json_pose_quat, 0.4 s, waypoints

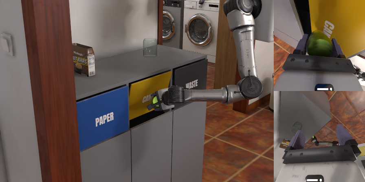R 515 65 1200, -2 11 -99, -53 -84 -8, 94. L 212 563 770, 88 -7 -47, 47 -3 88, 62. Base. Camera -1095 1583 1444, 77 -53 -35, -57 -82 -1
{"right": {"position": [0.515, 0.065, 1.200], "rotation": [0.048, -0.959, 0.277, 0.026], "gripper": 0.094}, "left": {"position": [0.212, 0.563, 0.770], "rotation": [0.380, 0.625, 0.585, 0.350], "gripper": 0.062}, "base": [0.000, 0.000, 0.000]}

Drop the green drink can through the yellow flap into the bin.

{"left": {"position": [0.288, 0.557, 0.746], "rotation": [0.390, 0.620, 0.579, 0.359], "gripper": 0.060}}
